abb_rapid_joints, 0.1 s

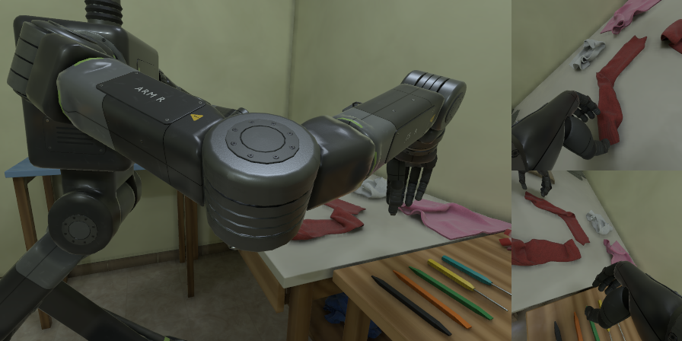R joints 69 40 -54 81 84 -72 -26, 570 -180 942, 0 0 -100, 53 85 0, 37, tips 15 21 124, 21 73 125, 4 73 125, -12 73 122, -28 75 109. L joints 52 65 -69 131 30 -81 80, 405 260 850, 0 0 -100, -97 -23 0, 48, tips 15 -15 124, 21 -78 125, 4 -78 125, -13 -78 122, -28 -80 109. Torso joints 280. Base. Camera 235 -663 1139, 13 96 -26, 99 -12 4
T_ROB_R: MoveAbsJ [69.0,39.7,-54.5,81.1,84.1,-72.0,-25.7], vmax, fine, tool0;
T_ROB_R: g_MoveTo 37.0;
T_ROB_R: Set_thumb [15.3,20.8,124.1];
T_ROB_R: Set_index [21.0,72.9,124.9];
T_ROB_R: Set_middle [4.0,72.6,124.8];
T_ROB_R: Set_ring [-12.3,72.8,121.6];
T_ROB_R: Set_little [-27.5,75.1,109.0];
T_ROB_L: MoveAbsJ [52.2,64.9,-69.0,131.1,30.5,-81.0,80.3], vmax, fine, tool0;
T_ROB_L: g_MoveTo 47.5;
T_ROB_L: Set_thumb [15.1,-15.3,124.5];
T_ROB_L: Set_index [21.0,-77.7,125.2];
T_ROB_L: Set_middle [4.2,-78.0,125.4];
T_ROB_L: Set_ring [-12.6,-77.9,121.6];
T_ROB_L: Set_little [-27.6,-80.1,109.4];
Set_torso [280.1];
Set_base [0.0,0.0,0.0];

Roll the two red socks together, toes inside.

T_ROB_R: g_MoveTo 37.1;
T_ROB_R: Set_thumb [15.3,20.9,124.1];
T_ROB_R: Set_index [21.0,73.0,124.9];
T_ROB_R: Set_middle [4.4,71.8,124.6];
T_ROB_R: Set_ring [-12.0,72.3,121.2];
T_ROB_R: Set_little [-27.3,75.5,109.4];
T_ROB_L: MoveAbsJ [53.9,67.0,-68.0,131.1,34.5,-76.2,73.1], vmax, fine, tool0;
T_ROB_L: g_MoveTo 47.4;
T_ROB_L: Set_thumb [14.8,-15.0,124.0];
T_ROB_L: Set_index [20.7,-78.0,125.4];
T_ROB_L: Set_middle [4.5,-78.2,125.3];
T_ROB_L: Set_ring [-12.9,-78.0,121.5];
T_ROB_L: Set_little [-27.6,-79.6,109.8];
Set_base [-0.2,0.1,0.0];
